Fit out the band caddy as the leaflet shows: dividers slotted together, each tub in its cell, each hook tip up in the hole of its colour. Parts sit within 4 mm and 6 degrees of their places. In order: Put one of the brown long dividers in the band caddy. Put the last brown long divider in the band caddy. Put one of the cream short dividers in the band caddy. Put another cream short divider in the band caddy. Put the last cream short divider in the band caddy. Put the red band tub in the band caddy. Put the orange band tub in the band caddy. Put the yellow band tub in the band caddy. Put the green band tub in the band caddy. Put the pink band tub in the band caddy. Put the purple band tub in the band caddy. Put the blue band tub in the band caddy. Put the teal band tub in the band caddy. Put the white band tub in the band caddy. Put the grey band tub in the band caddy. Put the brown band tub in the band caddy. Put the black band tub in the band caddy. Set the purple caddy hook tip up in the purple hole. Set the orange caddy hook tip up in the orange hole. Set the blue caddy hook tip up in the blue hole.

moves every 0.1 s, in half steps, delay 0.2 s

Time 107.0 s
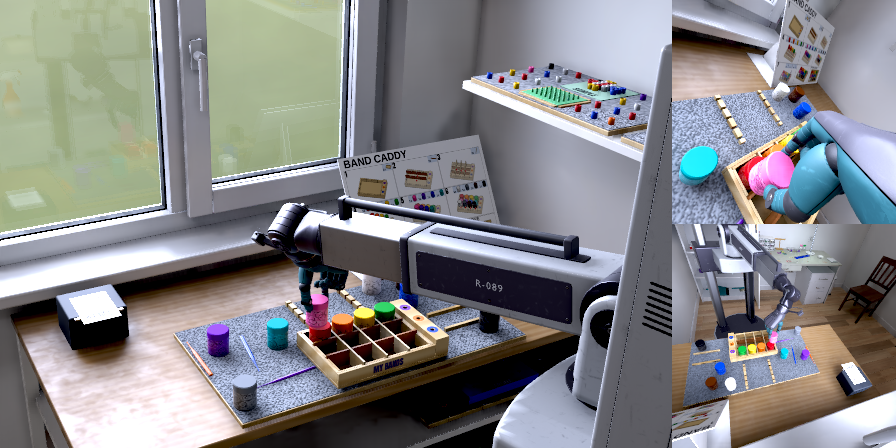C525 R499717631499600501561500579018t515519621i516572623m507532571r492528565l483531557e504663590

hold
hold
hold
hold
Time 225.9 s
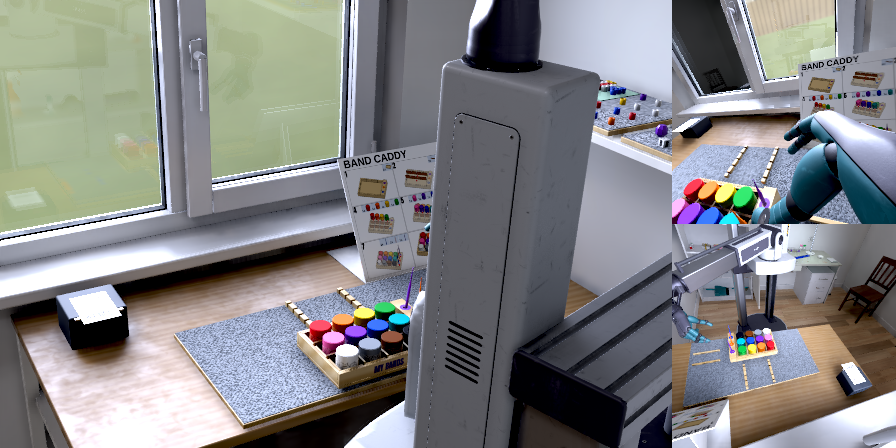C525 R562700668430564467455497589089t516494622i522602619m506593624r491531578l482532570e603668638

R496500499499506496500t498504500i500497501m500496500
R490500496496516489500t498508500i500494502m500492500
R483500493491528482500t499511500i500491503m500489500
R477500490486538473500t500511500i500490503m500490500
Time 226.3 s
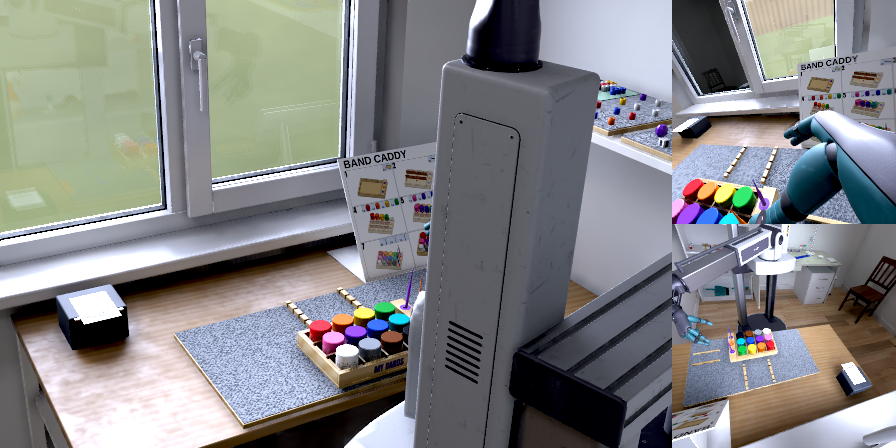C525 R562700669430564468456498590093t516491622i523603619m506604623r491531578l482532570e602668637

R476502488483546469500t500510500i500490502m500490500
R474502488483550467500t500511500i500489502m500489500
R473502490483550467500t500509500i500489501m500489500
R471502491483548467500t500507500i500489500m500489500
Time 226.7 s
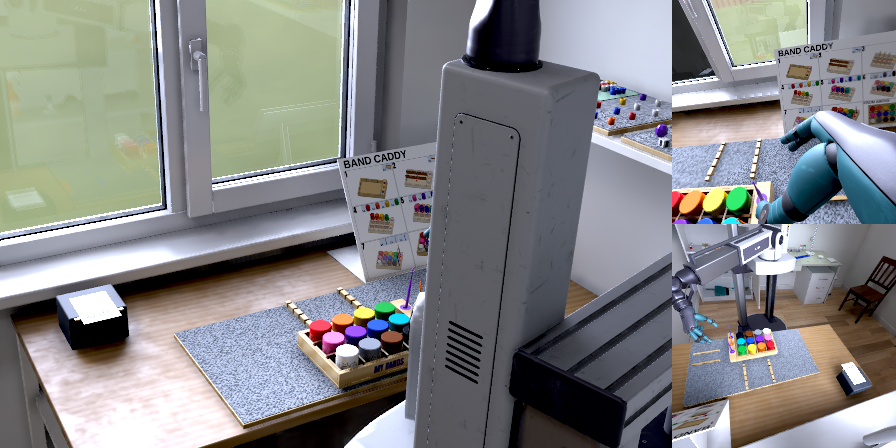C525 R558700667435573479483513598072t515504622i523591622m506591623r491531578l482532570e590660626

R471502491483548465500t500506500m500489500
R471504491483548465500t500505500i500494500m500489500
R471504491481550467500t500506500i500493500m500492500
R471504491481550467500t500507500i500491500m500494500
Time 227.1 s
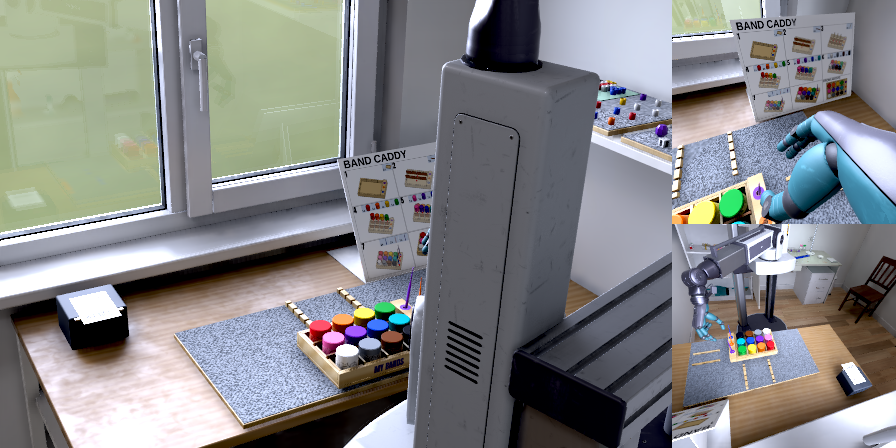C525 R553701665449586490524525594049t515514622i523578623m506577623r491531578l482532570e571652618

R471504493483550465500t500508500m500495500
R471504493481550465500t500508500i500494500
R473506494481550465500t500504500
R476510496481550465500t500505500
